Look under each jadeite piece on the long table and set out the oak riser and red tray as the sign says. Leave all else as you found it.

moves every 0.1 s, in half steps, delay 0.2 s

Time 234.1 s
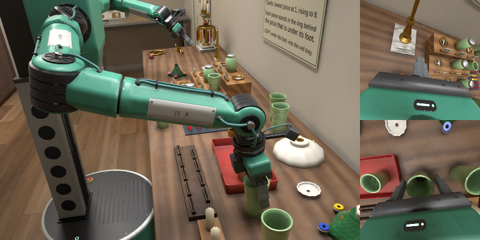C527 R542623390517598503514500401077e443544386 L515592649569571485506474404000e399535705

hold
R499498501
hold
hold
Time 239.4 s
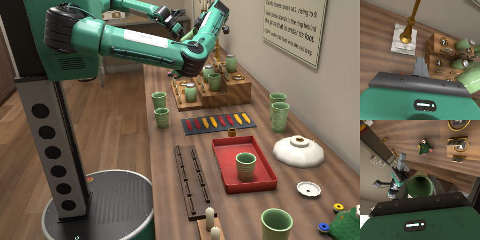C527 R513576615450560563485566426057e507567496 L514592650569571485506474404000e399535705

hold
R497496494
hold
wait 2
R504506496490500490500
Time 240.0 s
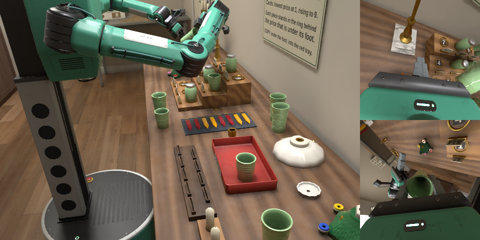C527 R513576615450560563485566426057e508567496 L514592650569571485506473404000e399535705

R510514493481500479500e513456510
R514516494476500473500
R516516493474500472500
R517516491473500470500
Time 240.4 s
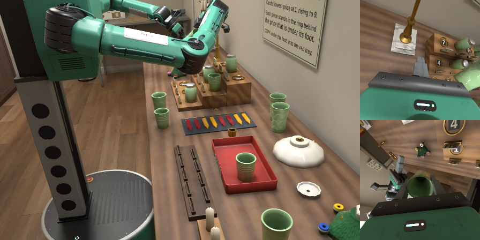C527 R514578614454567558490561422057e509563496 L514592650569571485506474404000e399535705

R518516490473500470500
R518516490473500470500
R517514491474500469500
R517514491474500469500
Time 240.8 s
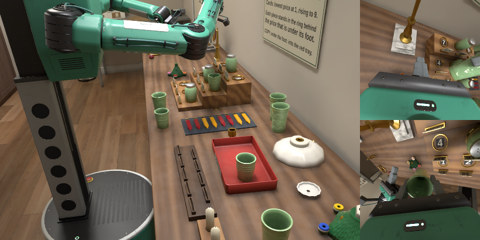C527 R518582613470585544502546411056e511553500 L514592650569571485506473404000e399535705

R517512491474500472500
R517512491474500472500
R518512490474500472500
R518516490473500470500
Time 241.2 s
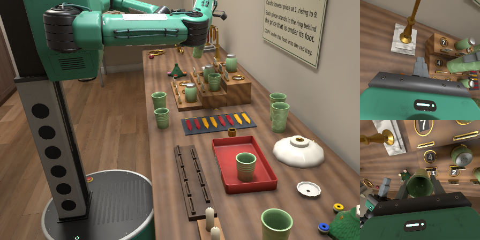C527 R522586612490596526510527404056e510544506 L514592650569571485506474404000e399535705

R517522491474500472500
R511538494480500477500e489488534
R507554493489500486500
R504558493496500493500
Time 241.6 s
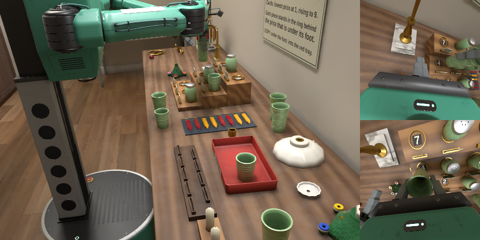C527 R527591610512599506514504401056e508537515 L514592650569571485506473404000e399535705

R500552497
R497532497
hold
hold
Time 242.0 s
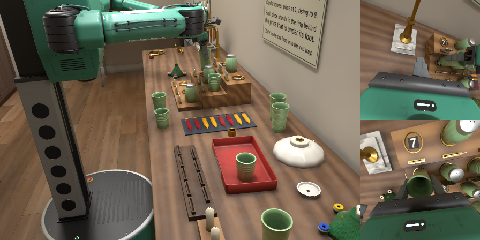C527 R528602610517599502514500401056e508541515 L515592650569571485506473404000e399536705

hold
R499498499
R500502500
R499506501
R499508501
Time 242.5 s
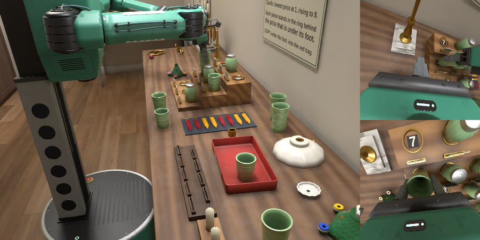C527 R528603610517599502514500401056e508542515 L514592650569571485506473404000e399536705

R499508501
R499508499
R499508499
R500508497
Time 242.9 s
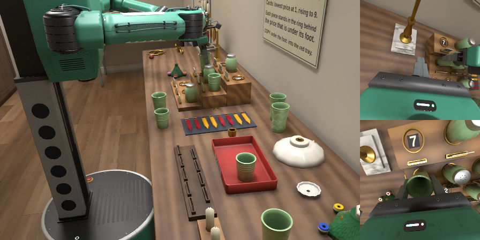C527 R528606610517599502514500401056e507544516 L514592650569571485506473404000e399536705

R499496499
hold
R500496497
hold
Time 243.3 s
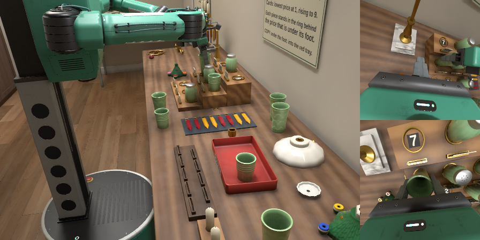C527 R528606610517598503514500401056e507544516 L514592650569571485506474404000e399536705

hold
hold
R499498499500500500521
hold
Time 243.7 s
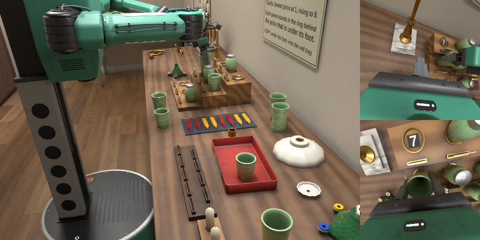C527 R528606610517599502514500401056e507544516 L514592650569571485506473404000e399536705

R497498497
hold
hold
hold
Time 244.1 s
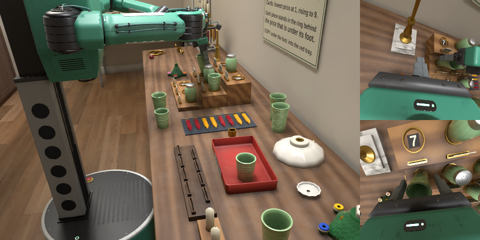C527 R528606610517599502514500401077e507544516 L514592650569571485506473404000e399536705

hold
hold
R499470499
R499442496
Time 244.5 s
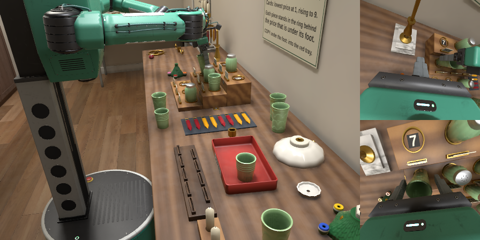C527 R528606610517599502514500401077e507544516 L514592650569571485506473404000e399536705

R503424486500498500500
R508430472500496500500
R525454443500494500500e517476449
R539486415500490500500e522490423
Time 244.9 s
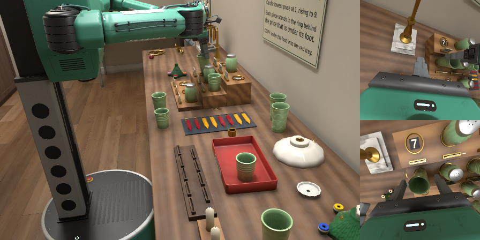C527 R528597610517599502514500401077e508540515 L514592650569571485506473404000e399536705

R546504399500488500500e522498409
R546508396500488500500
R545506398500488500500
R545506401499488499500
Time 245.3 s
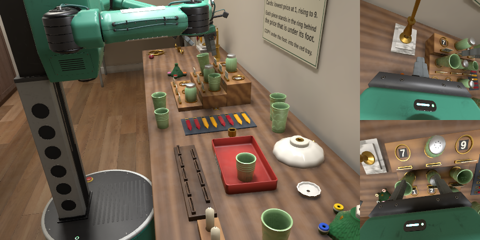C527 R536592594517599503521500402077e512536500 L515592650569571485506473404000e399536705

R545506401499488499500
R546508399500488500500e498504414
R545508398500488500500e494502412
R545506401500488500500e491502421
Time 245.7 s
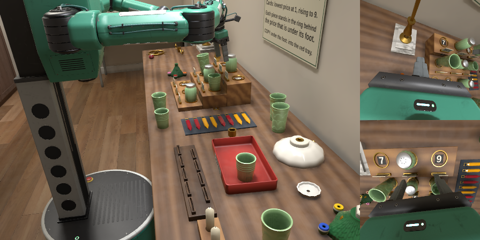C527 R545594574517598505529500404077e514538480 L514592650569571485506473404000e398536705

R546506399500488500500
R546506399500488500500
R545512398499488499500
R545512398499488499500e481508436
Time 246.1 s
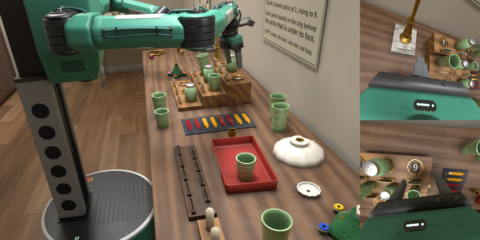C527 R555596553516598507538500407077e512539462 L514592650569571485506474404000e398537705

R543514399500488500500e481506442
R545514401500488500500e481504448
R545518401500488500500e481510453
R545512401501488499500
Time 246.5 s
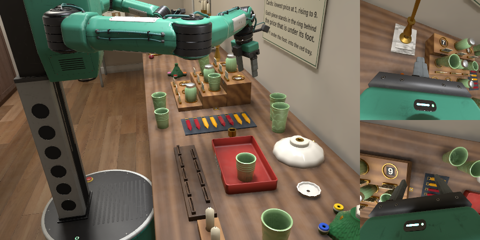C527 R565598532515598508546500411077e508540448 L514592650569571485506473404000e398535705

R545514398501488499500
R543516399499488499500
R545516401499488499500
R542516406500490500500e487506479
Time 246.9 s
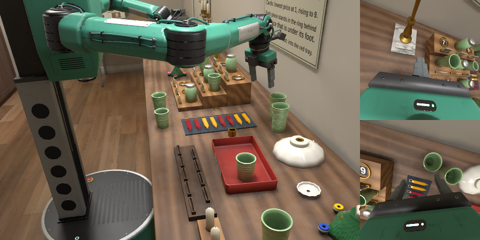C527 R575602512515598510554500416077e504542437 L514592650569571485506474404000e398535705

R532520425500492500500
R520522452499494499500
R510518476
hold
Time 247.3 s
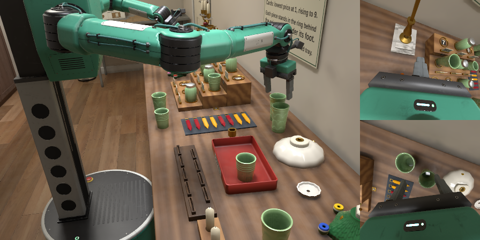C527 R584606493514598511560500420077e501544432 L514592650569571485506474404000e399535705

hold
hold
R497516494
R496534490
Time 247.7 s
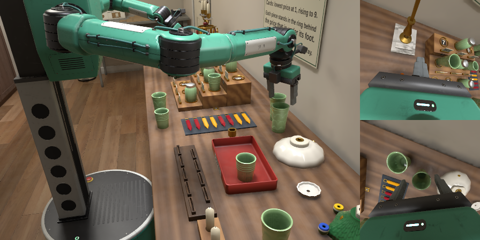C527 R585608490514598510561499421077e500545432 L514592650569571485506474404000e399535705

R496548490
R497548494
R497546500
R497538500
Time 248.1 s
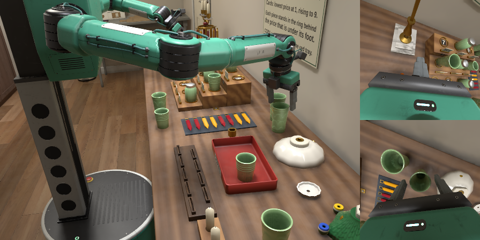C527 R585614489514598510561499421077e500548432 L514592650569571485506474404000e399535705

R499522499
R499506499
hold
R497498500500500500469
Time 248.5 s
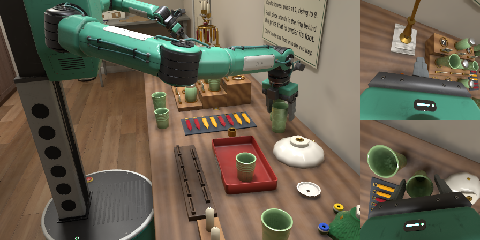C527 R585623489514599510561499421077e500552433 L514592650569571485506474404000e399535705

hold
hold
hold
hold
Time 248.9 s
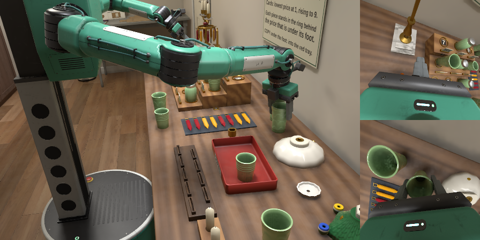C527 R585623489514599510561499421059e500552433 L514592650569571485506474404000e399535705

hold
R499470499
R497440500e500474494
R496416501503500500500e501462493
R493408507e506460497
R487408518503502506500e509462506
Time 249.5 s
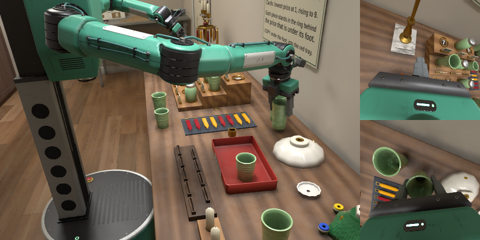C527 R585617489514599510561499421059e500549432 L515592650569571485506474404000e399535705

R478416534503504508500
R465426558507506513500
R452442577509508517500
R444458591510510521500
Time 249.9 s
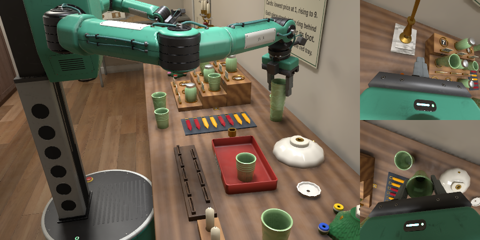C527 R582599493511599512560503420059e500541431 L514592650569571485506473404000e398536705

R441472597510510521500e519492538
R440480598513510521500
R440478598513510521500
R440480598511510523500
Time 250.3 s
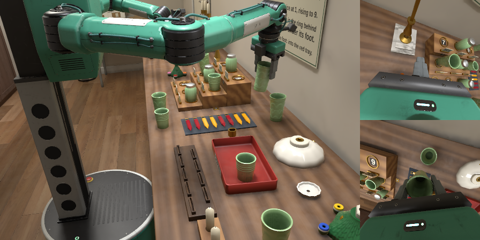C527 R572590511499598518553516417059e504539437 L514592650569571485507474404000e398535705

R440478601511510523500
R441480599511512523500e517506548
R440480598511512523500e517506551
R440480598513510521500e514510548
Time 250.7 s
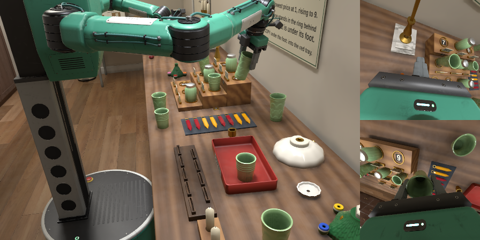C527 R560586532485595526543530415059e507541446 L514592650569571485506474404000e399535705

R440482598513510521500e513514549
R441484599511510523500e512516554
R443484598511510523500e510518555
R441488599513510521500e509524557
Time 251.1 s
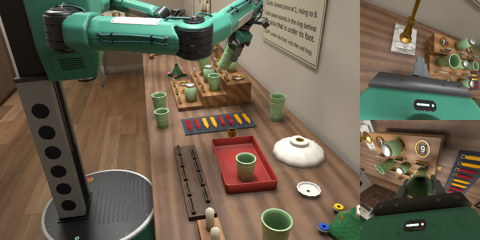C527 R547583553473589536530543415059e510542456 L514592650569571485507474404000e398535705

R441488599513512521500e507526558
R443486598513512521500e506522559
R441488599511510523500e503524562
R443488598511510523500e500526562
